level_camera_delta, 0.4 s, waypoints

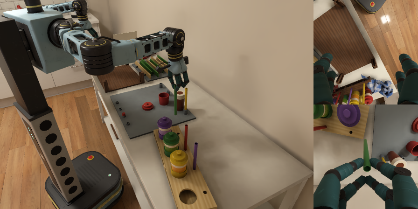R 78 454 825, 12 99 8, -42 -2 91, 7, tips 18 -10 131, 19 13 131, -19 5 130, -19 -6 130. L -468 410 1403, 0 100 5, -100 0 8, 112, tips 19 66 131, 19 -66 131, -19 -66 131, -19 66 131. Base. Camera 707, -3 55 83, 100 5 0

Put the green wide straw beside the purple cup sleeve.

R509525437500500500493t500509496i500486494m500490495r500511495 L500500500 B500500500
